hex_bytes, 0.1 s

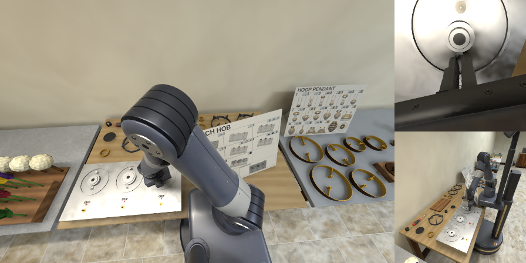R -178 699 189, 0 100 0, 92 0 39, 7. Base. Camera 778, 0 81 59, 100 0 0

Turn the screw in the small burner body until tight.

8037F68007FC7FFA07FF0800800800
